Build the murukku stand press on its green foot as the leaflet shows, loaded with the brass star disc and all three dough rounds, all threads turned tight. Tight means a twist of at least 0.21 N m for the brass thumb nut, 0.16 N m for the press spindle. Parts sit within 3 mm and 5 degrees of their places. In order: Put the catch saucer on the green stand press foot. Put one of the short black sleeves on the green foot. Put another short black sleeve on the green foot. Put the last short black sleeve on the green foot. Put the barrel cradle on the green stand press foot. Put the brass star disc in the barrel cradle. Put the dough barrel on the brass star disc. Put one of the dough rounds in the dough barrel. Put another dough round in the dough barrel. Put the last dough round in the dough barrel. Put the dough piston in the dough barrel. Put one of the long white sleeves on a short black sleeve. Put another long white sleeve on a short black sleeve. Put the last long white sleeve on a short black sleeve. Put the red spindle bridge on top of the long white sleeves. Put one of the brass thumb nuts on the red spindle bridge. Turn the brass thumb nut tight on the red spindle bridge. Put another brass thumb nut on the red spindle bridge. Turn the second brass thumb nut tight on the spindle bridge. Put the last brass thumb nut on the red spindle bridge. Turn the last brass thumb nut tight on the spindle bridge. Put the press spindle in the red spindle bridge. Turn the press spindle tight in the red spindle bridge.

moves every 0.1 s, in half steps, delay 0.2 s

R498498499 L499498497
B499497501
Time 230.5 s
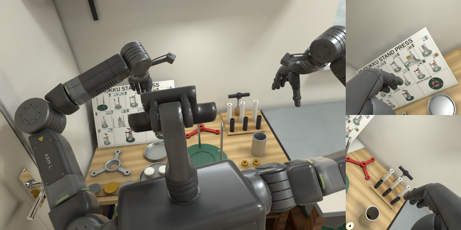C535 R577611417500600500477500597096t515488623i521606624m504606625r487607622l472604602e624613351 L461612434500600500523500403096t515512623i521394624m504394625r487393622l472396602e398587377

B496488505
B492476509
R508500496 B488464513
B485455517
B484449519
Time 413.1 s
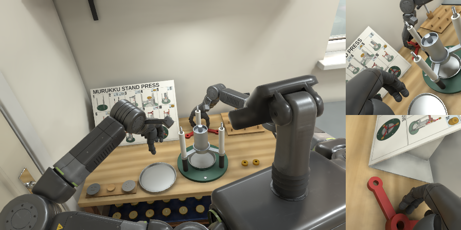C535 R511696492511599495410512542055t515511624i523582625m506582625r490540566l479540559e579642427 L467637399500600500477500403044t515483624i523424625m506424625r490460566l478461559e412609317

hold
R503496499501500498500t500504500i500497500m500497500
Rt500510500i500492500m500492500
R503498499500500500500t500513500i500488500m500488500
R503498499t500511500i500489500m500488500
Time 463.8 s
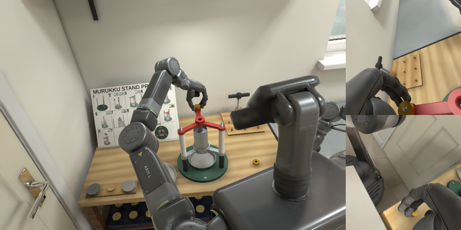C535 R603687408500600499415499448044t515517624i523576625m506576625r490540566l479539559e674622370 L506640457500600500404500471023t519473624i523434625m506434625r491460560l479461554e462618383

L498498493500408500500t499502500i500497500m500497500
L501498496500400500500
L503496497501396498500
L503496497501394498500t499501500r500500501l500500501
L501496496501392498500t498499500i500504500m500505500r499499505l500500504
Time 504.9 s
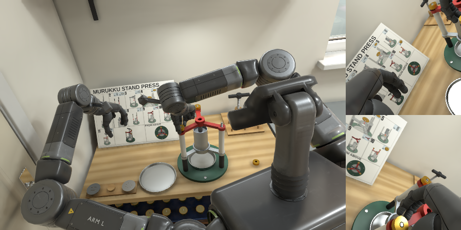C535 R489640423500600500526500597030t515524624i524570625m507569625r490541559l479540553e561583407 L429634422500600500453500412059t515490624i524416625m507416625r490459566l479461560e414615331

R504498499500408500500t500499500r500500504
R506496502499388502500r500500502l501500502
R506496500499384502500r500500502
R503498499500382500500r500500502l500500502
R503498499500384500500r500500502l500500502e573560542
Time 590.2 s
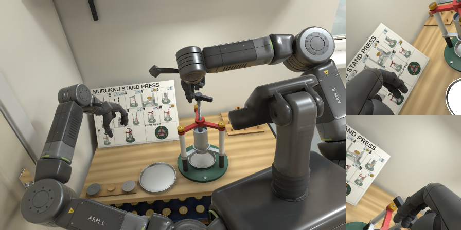C535 R498613427501599514504486599002t515535624i524552625m506553625r490540566l478539560e577568400 L430634422500600500453500412059t515490624i524416625m507416625r490459566l479461560e414615331

R488502559
R508498576t500504500
R539498577t500504500
R567500561
R583498528t500503499i500498499m500499499
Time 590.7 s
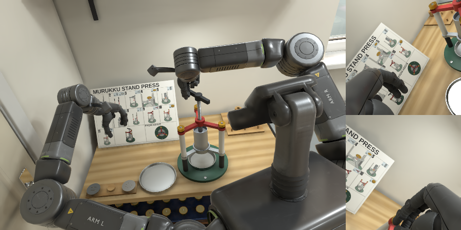C535 R500614443501599514503486599000t515540624i524551626m506550625r490540566l478539560e577573406 L429634422500600500453500412059t515490624i524416625m507416625r490459566l479461560e414615331

R588498492t501517493i498491496m499492496r500500498l501501498
R576498457t502522490i497488495m499490494r500500497l501501497e573486494
R554498429t501512495i498494497m500495497r500500497l502501497e549480484
R522500417t500501499i498498499m501500500r500500497l501500497e515480479
R487500414t499498500i499499500m501502501r500500497e479480479
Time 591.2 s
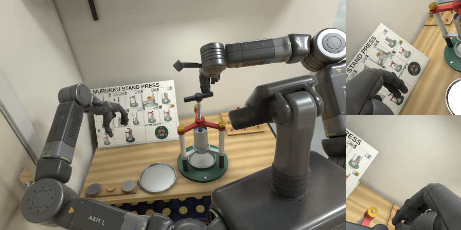C535 R517614438500599514503486599000t516545622i525550625m505547623r490540563l479540557e596571407 L430634422500600500453500412059t515490624i524416625m507416625r490459566l479461560e414615331

R453502429t499499500r500500497l500500498e446484479
R429498453r500501498e422490482
R418500487l500501499e418502489
R420500521i499498499r500501500e421512496
R442500553e444522506
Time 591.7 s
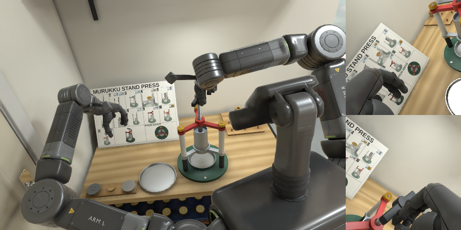C535 R504615424501599514503486599000t516542623i524550625m506549624r490541560l479540554e583568402 L429634422500600500453500412059t515490624i524416625m507416625r490459566l479461560e414615331

R467500578l500500501e468526515
R502500587e499524523
R536498580e532516527
R566498556e559508525
R584498526e578500518
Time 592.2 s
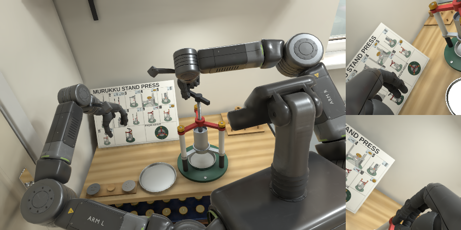C535 R498615442501599513503487599000t516541623i524550625m506548624r490541560l479540555e577573406 L429634422500600500453500412059t515490624i524416625m507416625r490459566l479461560e414615331

R588498492e582494507
R578498459e575488496
R555500452e549490492
R528498471
hold
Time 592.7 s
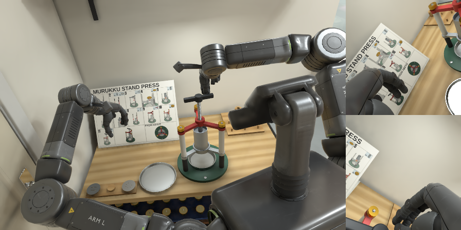C535 R517615439500599514503486599000t516542623i524551625m506549624r490541560l479540555e596571407 L430633422500600500453500412059t515490624i524416625m507416625r490459566l479461560e414615331

hold
hold
R505500472
R501500444
R481500427t500507497i498494498m500496498r500500501
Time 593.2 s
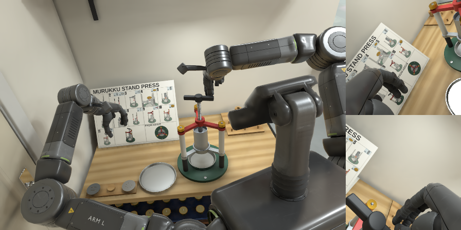C535 R518615437500599514503486599000t516542623i524551625m506549624r490541560l479540555e597571406 L429634422500600500453500412059t515490624i524416625m507416625r490459566l479461560e414615331

R457500430t499501500i499497499m500499500r500501498l500501498e448480478
R433500454i499498499r500501498l500500499e427486479
R417498483r500500499e417498485
R421500519r500500501
R436500551l501500501
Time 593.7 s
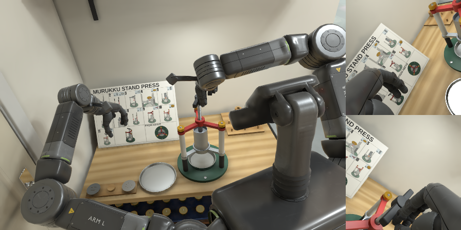C535 R505616424501599514503486599000t515541623i524550625m506549625r490542559l478541554e583568402 L429634422500600500453500412059t515490624i524416625m507416625r490459566l479461560e414615331

R466500575t500501499
R498500585m500501500
R536500580r500499501e530514524
R563500561e556506522
R581498528e575498515
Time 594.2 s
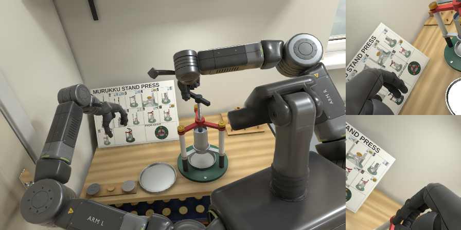C535 R498616441501599513503487599000t516541623i524550625m506548624r490542560l479541555e577573406 L429634422500600500453500412059t515490624i524416625m507416625r490459566l479461560e414615331

R589498496e584494507
R580498460e575488496
R558500434e552484487
R524498415
R491498414
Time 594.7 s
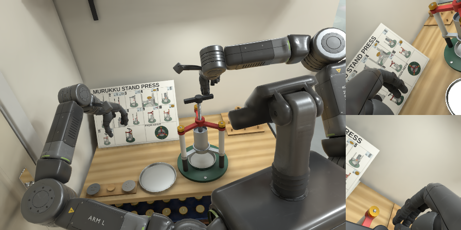C535 R517616439500599514503486599000t516542623i524550625m506549624r490541561l479541555e596571407 L430634422500600500453500412059t515490624i524416625m507416625r490459566l479461560e414615331

R456500427m500499500
R429500451
R417500485t500508497i498494498m500496498e414500486
R419500517t503525489i496487494m499489493e421510492
R440500552t506538478i494480490m498483488r499501498l500500499e440520504
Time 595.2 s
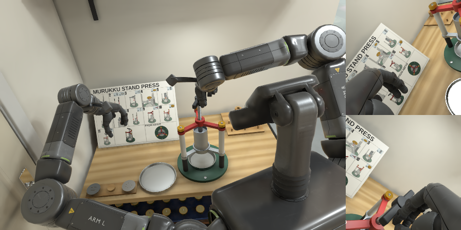C535 R505617424501599514503486599000t516541623i523550625m506548624r490541561l479541555e583568402 L429634422500600500453500412059t515490624i524416625m507416625r490459566l479461560e414615331

R464500575t506538476i495479488m498483488l500500498e466524515
R501500584i495478488r500501497
R534500580i494480489r500501497l500501498
R565500560t505533479i495482490m498485490l500501498
R582498532t503525485i496486493m498489493r500501498l500501498
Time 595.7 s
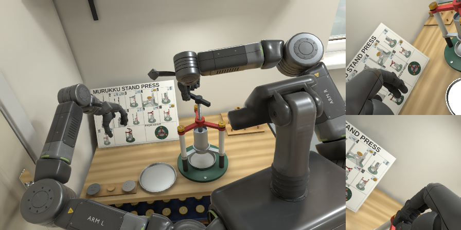C535 R498617441501599513503487599000t515546622i523549625m506546623r490542558l478541552e577573406 L429634422500600500453500412059t515490624i524416625m507416625r490459566l479461560e414615331

R588498494t502517491i498490496m499493496r500501498l500501498e582492505
R579498462t500509495i500493497m498497498r500501498e574484492
R554498433t499500498i500496499m499500500r499501498l500501498e549480484
R526498416t498493501i499501500m501504502l500500499e519480481
R489500415i499501500m501504502r500500502l501499502e479480479
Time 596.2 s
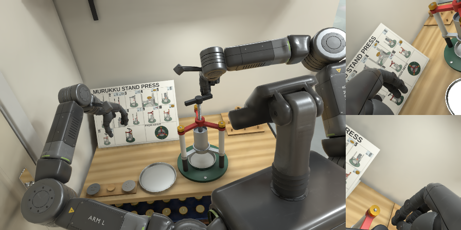C535 R517617439500599514503486599000t516547620i526550625m504546623r490543554l478543550e596571406 L430633422500600500453500412059t515490624i524416625m507416625r490459566l479461560e414615331

R458502426r500499504l501498504e450482478
R440500452r500498504l501498504
R434500477t500510496i498492497m499496498r500499503l501499503
R444500499t503525487i495485493m499488492
R457498510t505535478i493480489m499482488r500500499l500500499
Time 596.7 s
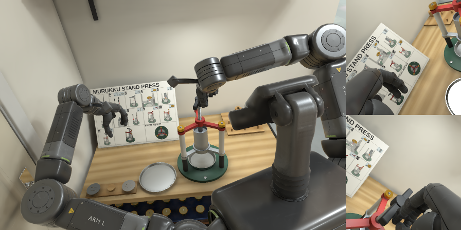C535 R505618423501599514503486599000t515546620i525549625m504548624r490542559l479541554e585567402 L429634422500600500453500412059t515490624i524416625m507416625r490459566l479461560e414615331

R469498513t505532480i493482491r500501498l500501498
R476498511i493483491m497484489r500501498
R483498514i494481490r500501498l500501499
R488498519t504528482i495482491m497486491r500501498l500501498
R493500523t502521487i496486493m498490494r500501498
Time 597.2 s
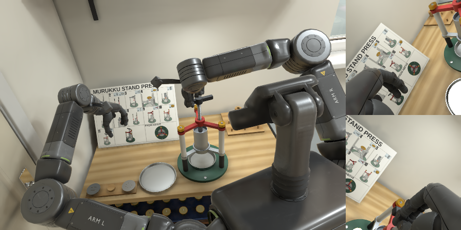C535 R497618427501599514503486599000t516549620i523550625m506546623r490543557l478542552e576570402 L430634422500600500453500412059t515490624i524416625m507416625r490459566l479461560e414615331

R495502524t501513492i498490496m498494497r500501498l500501498
R497504522t499506496i501492498m497498499r499501498l500501498
R502504521t498498499i503497500m499502502r499501498
R507504519t498492501i501503501m501507504r500500499e502500501
R506504514r500499502l501498502
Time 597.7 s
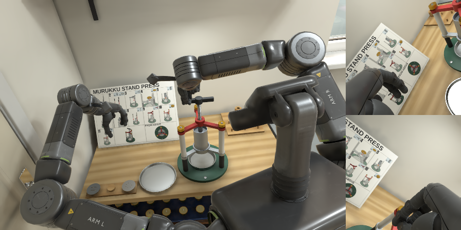C535 R496617431501599514503486599000t515546620i525549625m504543622r490544554l478543549e575571403 L429634422500600500453500412059t515490624i524416625m507416625r490459566l479461560e414615331

Rt498496501i501503501r500498504l501498504
Rm499509505r500498505l501498504
Rt498497501l501499503
Rt498496501r500500502l501499502
Rr500500501
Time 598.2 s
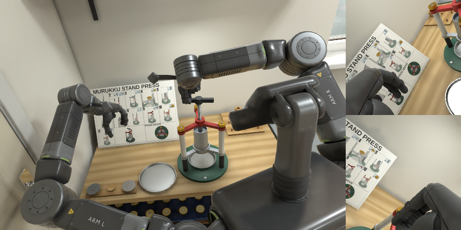C535 R496617432501599514503486599000t516543620i525550626m505542622r490542559l478541553e575571403 L430634422500600500453500412059t515490624i524416625m507416625r490459566l479461560e414615331

R504504508i500502500
R505504510t498496500m499510505l500500501
R505504512i500502500
R505504510m498510505
Ri500501501
hold
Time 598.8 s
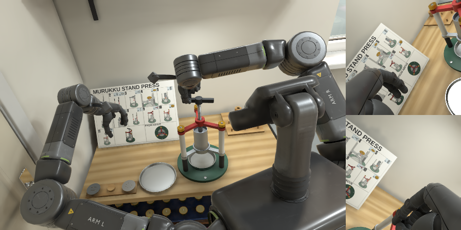C535 R496617433501599514503486599000t516542619i525550625m505542621r490542560l478540555e575571403 L429634422500600500453500412059t515490624i524416625m507416625r490459566l479461560e414615331

hold
R508504509i501500500
R507504511
Rm498511506
Rt498497501i499500500
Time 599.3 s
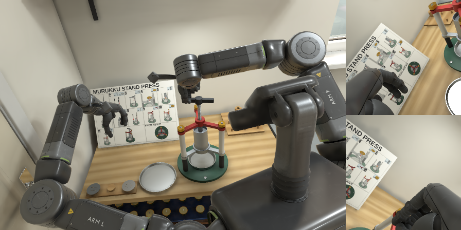C535 R496617433500599514503486599000t516541619i525550626m505541621r490542560l478540555e575571403 L429634422500600500453500412059t515490624i524416625m507416625r490459566l479461560e414615331

hold
Rt499497501m498512506
hold
R506504500
R502504486
R501498477i500499500
R500488475
R502470482t499497501i500502500m499506502r500500501
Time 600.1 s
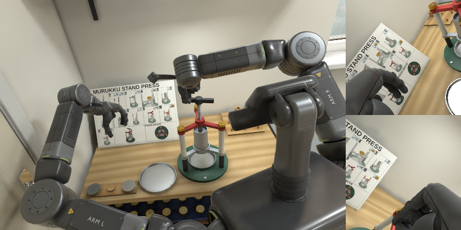C535 R495617431500599514503486599000t516540620i524550626m504546624r490542560l478540555e574570402 L430634422500600500453500412059t515490624i524416625m507416625r490459566l479461560e414615331

R507450492t499486503i502516503m501514502r500500502l501500502
R521450513t499474503i501530502m500527501r500501503l500500502
R544464539497500501500t500473502i502535501m500529499r500501503
R569484555i499520498m502520498r500500502l500500502e561502519
R587500558497500501500i499510497e579506523
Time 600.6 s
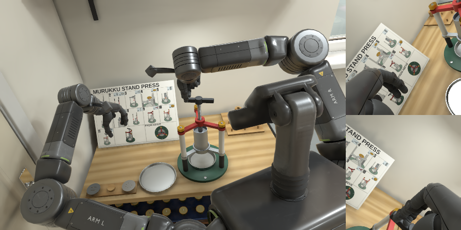C535 R497608431501599514503486599035t514520623i525569629m503572628r490542563l478540557e578569401 L429634422500600500453500412059t515490624i524416625m507416625r490459566l479461560e414615331

R598512547496500501500t500498500m502502499r500499501e589510524
R602522534r500499501l500500501
R603532518496500499500t500501501
R603538505494500498500m501500500r500499501
R601542492494500500500m501499500l501499501e597526503
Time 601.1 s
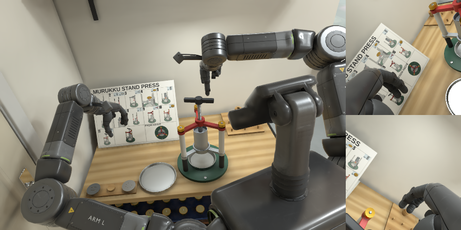C535 R520611443500599511503489599062t515508623i524585625m505585626r490541565l478540559e602572407 L430634422500600500453500412059t515490624i524416625m507416625r490459566l479461560e414615331

R598546480494500500500e595528496
R596548469494500500500r500500501e591530491
R592548462494500500500
R588546454492500500500
R585544449492500500500
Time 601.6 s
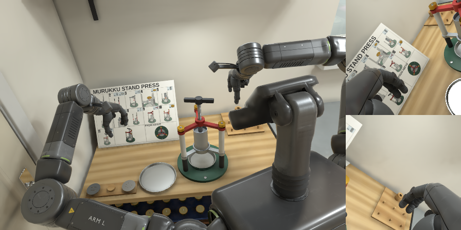C535 R546623439499600506503494600061t515509624i524585625m506584626r490540566l479539560e627580406 L430634422500600500453500412059t515490624i524416625m507416625r490459566l479461560e414615331

R572536451494502498500
R557528459494500498500
R536516473496500499500
R516506488
hold
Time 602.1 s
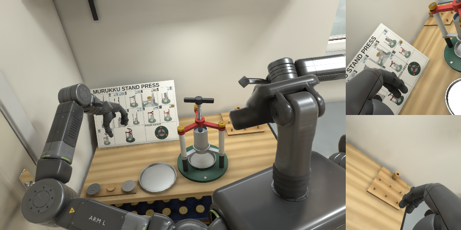C535 R564633427500600500503500600061t515509624i524585625m506584626r490540566l479539560e643589402 L430634422500600500453500412059t515490624i524416625m507416625r490459566l479461560e414615331

R501498498
hold
hold
hold
hold
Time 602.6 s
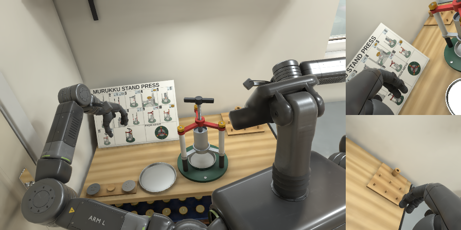C535 R565634427500600500503500600061t515509624i524585625m506584626r490540566l479539560e644589401 L430634422500600500453500412059t515490624i524416625m507416625r490459566l479461560e414615331

hold
hold
hold
hold
hold
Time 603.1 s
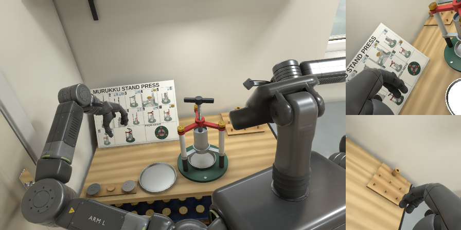C535 R565633427500600500503500600061t515509624i524585625m506584626r490540566l479539560e644589401 L430634422500600500453500412059t515490624i524416625m507416625r490459566l479461560e414615331

done
